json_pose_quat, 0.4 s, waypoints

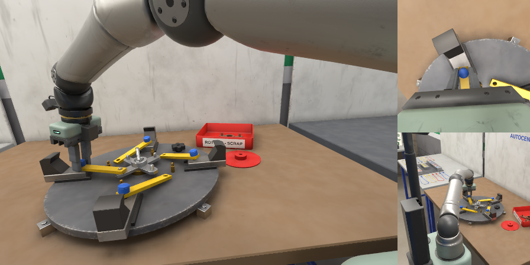R 488 606 70, 5 15 -99, 94 -33 0, 22. Camera -4 332 287, 95 -8 -30, -9 -99 -5
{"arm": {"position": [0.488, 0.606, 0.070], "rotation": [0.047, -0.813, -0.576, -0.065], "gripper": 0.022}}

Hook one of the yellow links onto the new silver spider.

{"arm": {"gripper": 0.037}}
